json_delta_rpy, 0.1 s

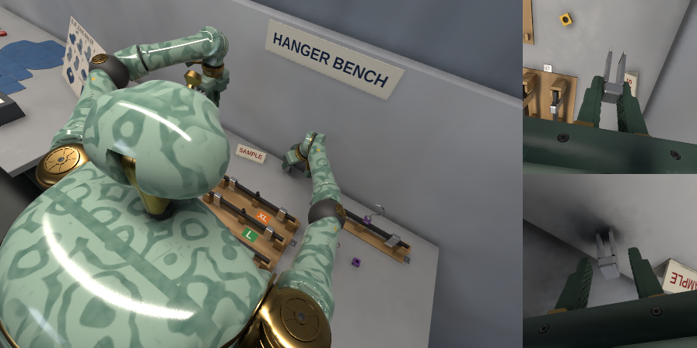R 678 -7 38, 21 34 -92, -86 52 0, 42. L 558 295 241, 0 0 -100, 100 -2 0, 17. Base. Camera 1 -184 751, 59 26 -76, 54 -83 14

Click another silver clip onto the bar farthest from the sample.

{"right": {"position": {"x": -0.5, "y": 0.1, "z": 0.1}, "grip": 0.02}, "left": {"grip": 0.00}}
